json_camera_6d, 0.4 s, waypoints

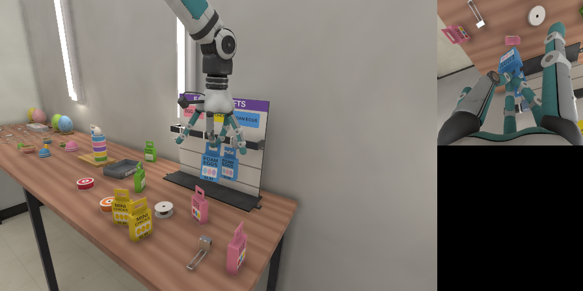R -13 -9 601, -5 94 34, 29 -31 90, 0, tips 0 -6 146, 95 -31 143, 6 6 147, -6 7 147, -89 -29 145. Base. Camera 422, 4 -96 -29
{"arm": {"position": [-0.013, -0.009, 0.601], "rotation": [-0.954, -0.147, 0.260, 0.294, -0.311, 0.904], "gripper": 0.000, "thumb": [0.000, -0.006, 0.146], "index": [0.095, -0.031, 0.143], "middle": [0.006, 0.006, 0.147], "ring": [-0.006, 0.007, 0.147], "little": [-0.089, -0.029, 0.145]}, "base": [0.000, 0.000, 0.000]}

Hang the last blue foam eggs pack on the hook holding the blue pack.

{"arm": {"position": [0.011, -0.004, 0.653], "rotation": [-0.859, -0.182, 0.478, 0.511, -0.266, 0.817], "gripper": 0.000, "thumb": [0.000, 0.005, 0.140], "index": [0.099, -0.032, 0.140], "middle": [-0.003, -0.003, 0.139], "ring": [0.004, -0.004, 0.138], "little": [-0.089, -0.028, 0.145]}, "base": [0.000, 0.000, 0.000]}
